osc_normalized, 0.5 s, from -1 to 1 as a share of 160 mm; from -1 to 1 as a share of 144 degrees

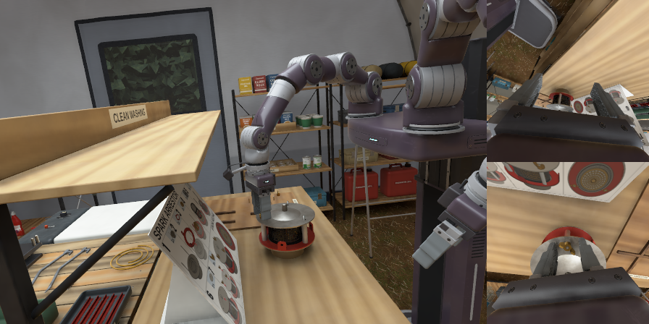R 497 94 920, 0 1 -100, 33 -94 0, 42. L 212 437 968, 24 -43 -87, 86 50 -1, 94. Base. Camera 554 886 1271, -2 -97 -23, -99 5 -10

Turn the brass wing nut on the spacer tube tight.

[0.001, -0.003, -0.002, 0.002, 0.000, 0.000, 0.91, 0.000, 0.000, 0.000, 0.000, 0.000, 0.000, -1.00, 0.000, 0.000, 0.000]
